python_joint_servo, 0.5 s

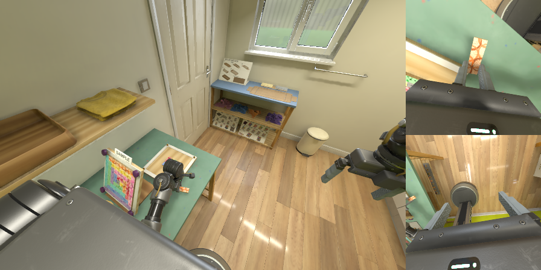R joints 120 41 -107 120 -81 21 167, 457 -279 454, 0 0 -100, 0 -100 0, 110. L joints -2 -4 15 106 -16 -104 -77, 388 303 67, 0 0 -100, -98 -21 0, 25. Torso joints 927. Base. Head 24 44. Camera 125 34 827, 66 29 -69, 41 -91 0
right.servo_j([2.096, 0.718, -1.874, 2.095, -1.421, 0.362, 2.915])
right.gripper.move(0.110)
left.servo_j([-0.028, -0.075, 0.265, 1.851, -0.282, -1.815, -1.349])
left.gripper.move(0.025)
torso.move(0.927)
base.move(0.000, 0.000, 0.000)
head.move(0.420, 0.766)

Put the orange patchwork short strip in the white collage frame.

right.servo_j([2.096, 0.718, -1.873, 2.096, -1.421, 0.363, 2.916])
left.servo_j([0.278, 0.047, 0.359, 1.453, -0.333, -1.736, -1.538])
left.gripper.move(0.018)
base.move(0.000, 0.000, -0.001)
